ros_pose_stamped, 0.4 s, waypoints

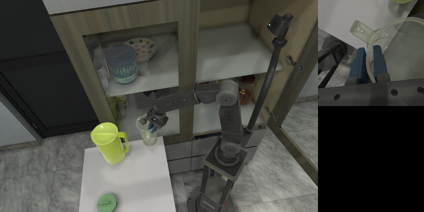R 367 137 378, 20 37 -91, 98 -6 19, 12. Camera -121 599 1315, 45 -49 -75, -80 -60 -8
pose: {position: {x: 0.3673, y: 0.1367, z: 0.3781}, orientation: {x: -0.698, y: -0.683, z: -0.205, w: 0.063}}
gripper: {position: 0.0120}

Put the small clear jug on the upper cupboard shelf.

pose: {position: {x: 0.3376, y: 0.1154, z: 0.4675}, orientation: {x: -0.738, y: -0.640, z: -0.208, w: 0.050}}
gripper: {position: 0.0040}
